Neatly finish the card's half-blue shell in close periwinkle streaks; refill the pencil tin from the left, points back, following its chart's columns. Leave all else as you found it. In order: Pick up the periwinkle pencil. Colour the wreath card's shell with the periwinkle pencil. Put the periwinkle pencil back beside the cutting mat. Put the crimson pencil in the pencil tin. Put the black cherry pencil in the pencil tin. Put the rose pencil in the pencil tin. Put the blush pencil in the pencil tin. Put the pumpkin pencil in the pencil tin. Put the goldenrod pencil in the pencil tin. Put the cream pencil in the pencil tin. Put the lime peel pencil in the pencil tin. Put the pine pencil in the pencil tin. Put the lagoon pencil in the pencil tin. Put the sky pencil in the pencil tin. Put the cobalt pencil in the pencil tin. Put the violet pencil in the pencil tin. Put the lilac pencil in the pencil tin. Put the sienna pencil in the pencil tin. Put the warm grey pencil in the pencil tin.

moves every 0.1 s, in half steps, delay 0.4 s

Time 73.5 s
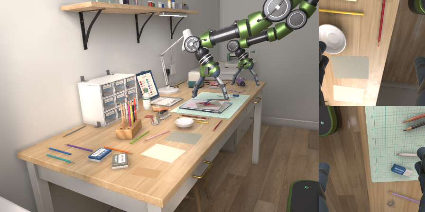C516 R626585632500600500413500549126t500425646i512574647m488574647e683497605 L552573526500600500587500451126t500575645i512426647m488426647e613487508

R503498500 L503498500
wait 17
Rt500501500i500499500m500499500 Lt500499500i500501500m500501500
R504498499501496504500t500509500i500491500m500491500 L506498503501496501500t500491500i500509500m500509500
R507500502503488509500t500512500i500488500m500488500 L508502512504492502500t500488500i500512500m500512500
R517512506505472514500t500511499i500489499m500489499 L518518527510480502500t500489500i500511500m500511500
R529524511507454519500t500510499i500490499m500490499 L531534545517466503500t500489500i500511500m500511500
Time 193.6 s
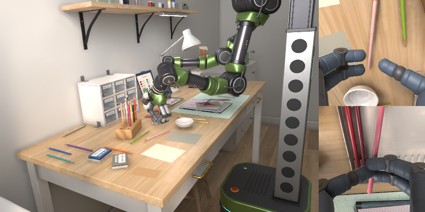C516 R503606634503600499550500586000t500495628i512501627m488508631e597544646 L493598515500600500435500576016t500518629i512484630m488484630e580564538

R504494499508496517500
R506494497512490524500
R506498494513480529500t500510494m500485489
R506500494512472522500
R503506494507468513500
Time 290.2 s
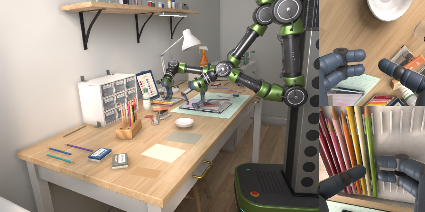C516 R504608648484596479551526582016t500483630i512516631m488516631e609568657 L533594559459591508409459491017t500517630i512484631m488483631e650581535

R634448583502538531500
R629444604508538526500
R620442618514536517500 L500498500
R611442626520536512500
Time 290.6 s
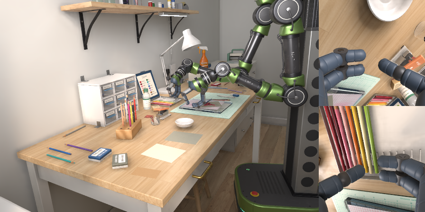C516 R518602646462590480557540572017t500482629i512516631m488517631e636579652 L533594559459591508409459491017t500517630i512484631m488483631e650581535

R604444633524534505500
R597444640527534499500
R591446645528532492500
R584446649531532487500
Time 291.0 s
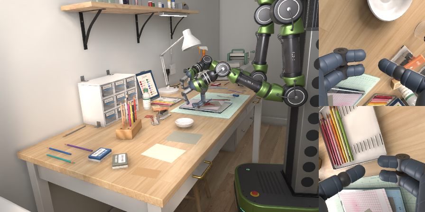C516 R538593663446584493565546561017t500482629i512516631m488517631e657582647 L533594559458591508409459491017t500517630i512484631m488483631e650581535

R578448655530530482500
R572452657529530478500
R564456663528528474500
R558460666526528470500
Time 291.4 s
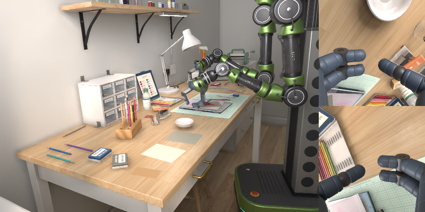C516 R554584686447583515575538554017t500482629i512516631m488517631e661582644 L533594559459591508409459491017t500517630i512484631m488483631e650581535

R549464671521526467500
R541468674519524465500
R528476678514522465500
R517486677511522465500
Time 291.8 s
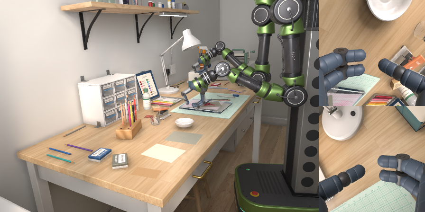C516 R565576712461584536586521546017t500482629i512516631m488517631e651582652 L533594559459591508409459491017t500517630i512484631m488483631e650581535

R500500677509520466500
R484514672508516470500
R462534660505512476500
R443552646505508482500
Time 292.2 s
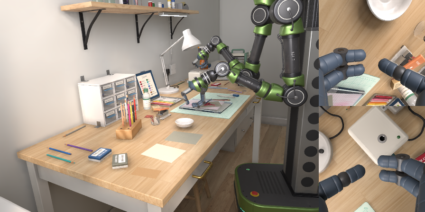C516 R571572741482586549594499535017t500482629i512516631m488517631e638577671 L533594559459591508409459491017t500517630i512484631m488483631e650581535

R421574622503506489500
R406588598
R399598568
R398600544
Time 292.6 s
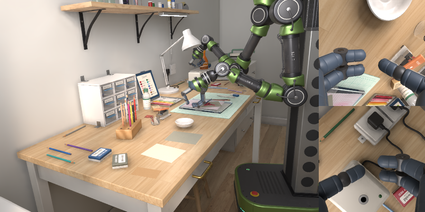C516 R568575769501585552595483526017t500482629i512516631m488517631e627568687 L533594559459591508409459491017t500517630i512484631m488483631e650581535

R410590522
R425576508
R446556499
R466538496
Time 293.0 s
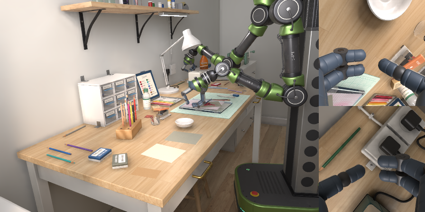C516 R553590785506585552595479524017t500482629i512516631m488517631e618559695 L533594559459591508409459491017t500517630i512484631m488483631e650581535

R482518495
hold
hold
hold
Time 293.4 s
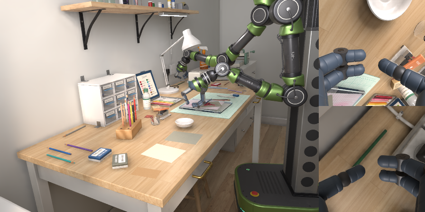C516 R541602787506585553595479524017t500482629i512516631m488517631e612554697 L533594559459591508409459491017t500517630i512484631m488483631e650581535

hold
hold
hold
R502496496
hold
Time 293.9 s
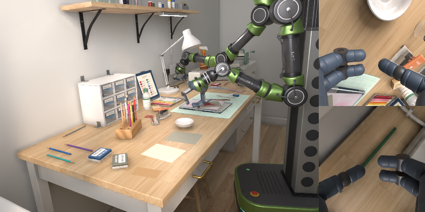C516 R539604787505585553595479524017t500482629i512516631m488517631e611553697 L533594559459591508409459491017t500517630i512484631m488483631e650581535

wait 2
R496510501
R491524505
R486530508
R486528508
R489522505
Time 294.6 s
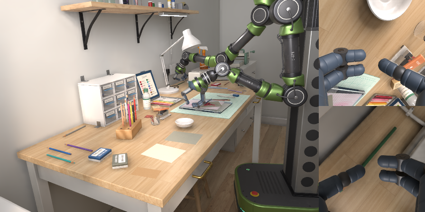C516 R539604787505585553595479524017t500482629i512516631m488517631e611554697 L533594559459591508409459491017t500517630i512484631m488483631e650581535

R494516503
R499510499
hold
R507502493
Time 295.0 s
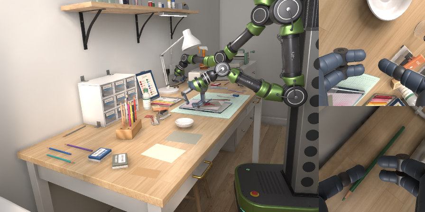C516 R537609788505585553595479524017t500482629i512516631m488517631e609550699 L533594559459591508409459491017t500517630i512484631m488483631e650581535

R512500492
R517498489
R519496488
R522496485
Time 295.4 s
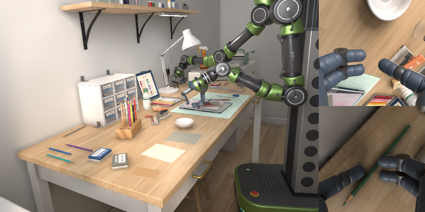C516 R537611788505585553595479524017t500482629i512516631m488517631e609550700 L533594559459591508409459491017t500517630i512484631m488483631e650581535

R523498486
R522498488
R519498488
R513498490
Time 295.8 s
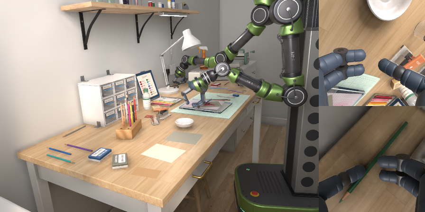C516 R539611787505585553595479524017t500482629i512516631m488517631e611553697 L533594559459591508409459491017t500517630i512484631m488483631e650581535

R510498493
R504492496
R501486499
R501480499
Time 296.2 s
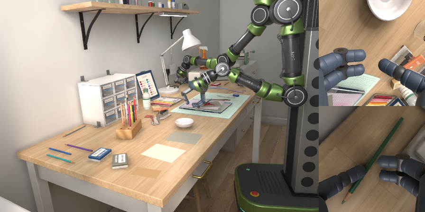C516 R542611785505585553595479524017t500482629i512516631m488517631e614557695 L533594559459591508409459491017t500517630i512484631m488483631e650581535

R501476499
R501474499
R501476499
hold
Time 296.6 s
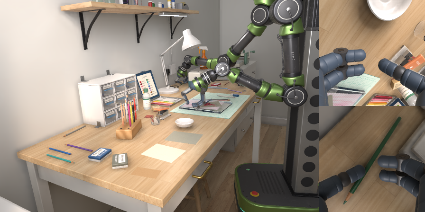C516 R543610785505585553595479524017t500482629i512516631m488517631e614557695 L533594559459591508409459491017t500517630i512484631m488483631e650581535

R500490497
hold
hold
hold
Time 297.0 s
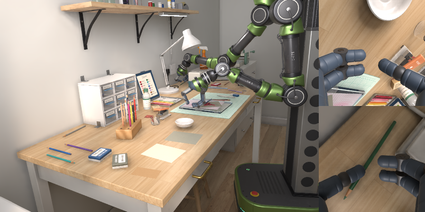C516 R543606785505585553595479524017t500482629i512516631m488517631e614557695 L533594559458591508409459491017t500517630i512484631m488483631e650581535

R503490494
R504484490497502500500
R506488486490514501500
R506496486480528502500
R500504492467548509500
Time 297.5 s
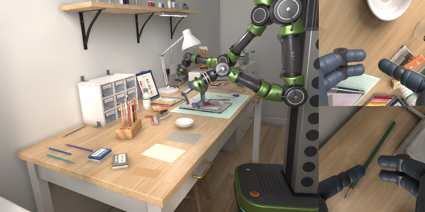C516 R543606785505585553595479524017t500482629i512516631m488517631e614557695 L533594559459591508409459491017t500517630i512484631m488483631e650581535

R496504498456564514500
R491500503450572523500
R487492504448572527500
R486486500455562529500
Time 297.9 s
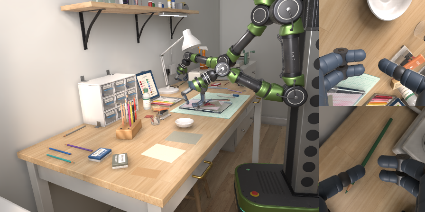C516 R543605783509588546597481516017t500482629i512516631m488517631e613555696 L533594559458591508409459491017t500517630i512484631m488483631e650581535

R489484497464552526500
R490492493475536521500
R493498493486522514500
R497500494494512508500
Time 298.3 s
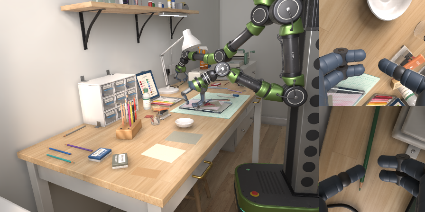C516 R542606783510598516598493481017t500482629i512516631m488517631e609545705 L533594559459591508409459491017t500517630i512484631m488483631e650581535

hold
hold
hold
R501510499
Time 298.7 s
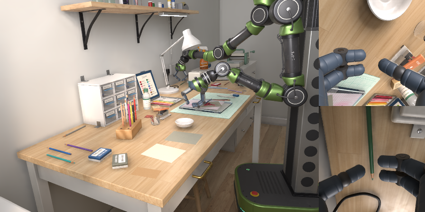C516 R540605782501600500592499462017t500482629i512516631m488517631e609543707 L533594559459591508409459491017t500517630i512484631m488483631e650581535

R500520497
R500530497
R500530497
R501526499
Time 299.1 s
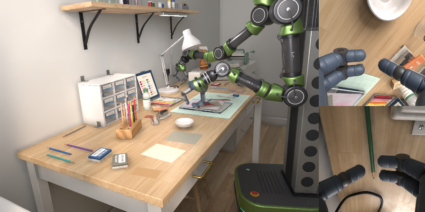C516 R540605782500600500592500460017t500482629i512516631m488517631e610544707 L533594559459591508409459491017t500517630i512484631m488483631e650581535

R501518499
R501512499
hold
hold
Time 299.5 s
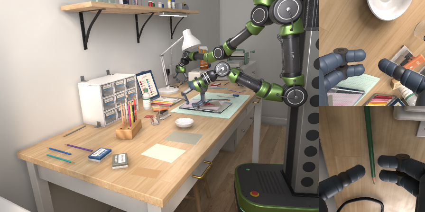C516 R539610782500600500592500460017t500482629i512516631m488517631e609543707 L533594559459591508409459491017t500517630i512484631m488483631e650581535

hold
Rt500504500i500495499m500495499
Rt500505500
Ri500495500m500495500
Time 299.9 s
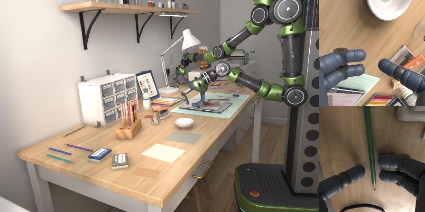C516 R539612782500600500592500460017t500482629i512516631m488517631e609542708 L533594559459591508409459491017t500517630i512484631m488483631e650581535

Rt500505500i500495500m500495500
Rt500505500i500495500m500495500
Rt500505500i500495500m500495500
Rt500505500i500495500m500495500
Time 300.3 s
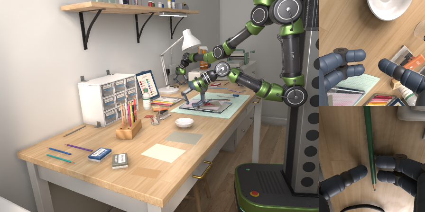C516 R539612782500600500592500460008t500487629i512512630m488512630e609542708 L533594559459591508409459491017t500517630i512484631m488483631e650581535

Rt500502499i500498499m500499499
Rt500507495i500494496m500495496
Rt500511490i500490492m500491493
Rt500513490i500489492m500490493
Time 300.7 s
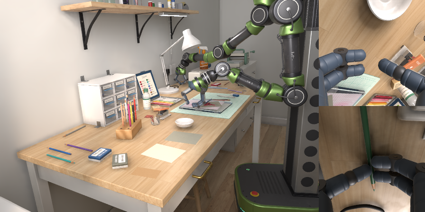C516 R539612782500600500592500460000t500492630i512507631m488508631e609542708 L533594559459591508409459491017t500517630i512484631m488483631e650581535

R501500499t500514490i500487491m500488493
hold
R501502499
Rm500489494
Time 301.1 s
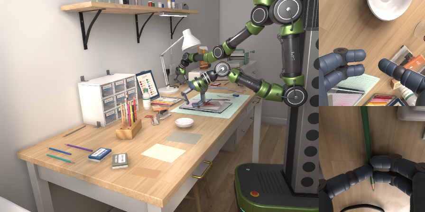C516 R539612782500600500592500460000t500492628i512507631m488508630e609542708 L533594559459591508409459491017t500517630i512484631m488483631e650581535

hold
hold
R503498497
R503494497
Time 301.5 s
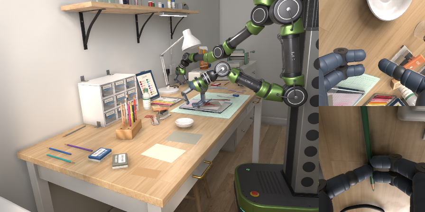C516 R539612782500600500592500460000t500492629i512507631m488508630e609542708 L533594559458591508409459491017t500517630i512484631m488483631e650581535

R503488497
R501482499
R500472497
R503466497
R506462497500498500500
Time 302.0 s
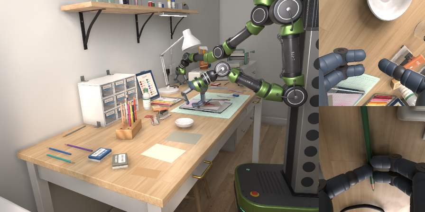C516 R539612782500600500592500460000t500492629i512507631m488507630e609542708 L533594559459591508409459491017t500517630i512484631m488483631e650581535

R514460500
R534446504
R559430507
R590412508
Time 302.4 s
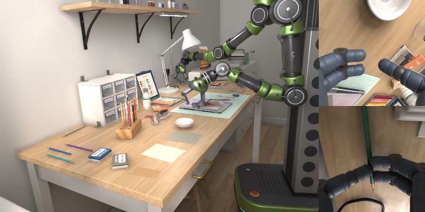C516 R540608782500600500592500461000t500492629i512507631m488507630e609544707 L533594559459591508409459491017t500517630i512484631m488483631e650581535

R617402507
R634400502
R643402497
R645404484
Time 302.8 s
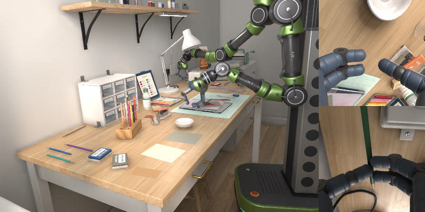C516 R547598783500600500592500461000t500492629i512507631m488507630e614548706 L533594559459591508409459491017t500517630i512484631m488483631e650581535

R645408470
R636418448501496499500
R621430427504490499500
R593448403511474500500t500513491
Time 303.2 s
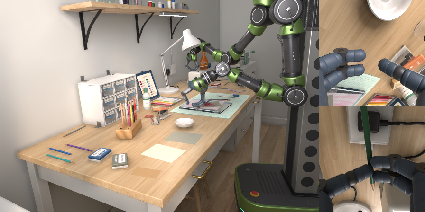C516 R570582783499600501592501461000t500492629i512507631m488507630e625556705 L533594559459591508409459491017t500517630i512484631m488483631e650581535

R564464384521458502500
R529484371531440501500
R501498361540428501500
R475510361544422500500
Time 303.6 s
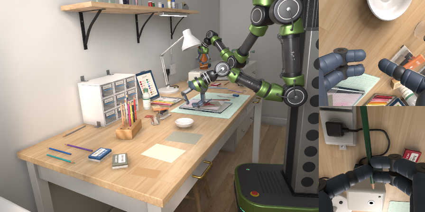C516 R590569773499600504594502466000t500492629i512507631m488507631e635563700 L533594559458591508409459491017t500517630i512484631m488483631e650581535

R460518365547418500500
R445526370548418498500
R438530374550420497500
R431532378550422497500
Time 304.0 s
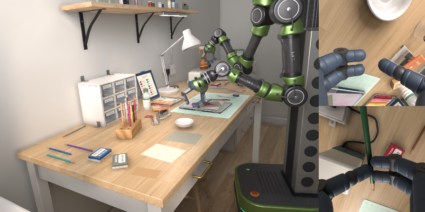C516 R592568752493597523600506503000t500492629i512507631m488507631e640574683 L533594559459591508409459491017t500517630i512484631m488483631e650581535

R427534382550424497500i500487490
R422536386550424497500
R419538386550424497500
R417540389550426494500
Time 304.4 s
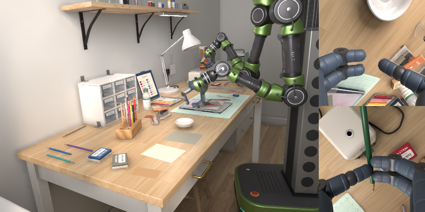C516 R583573732479588544588497547000t500492629i512507631m488507631e646580662 L533594559459591508409459491017t500517630i512484631m488483631e650581535

R412540390550426494500
R408540394551426493500
R406540396551426490500
R404540399551426487500
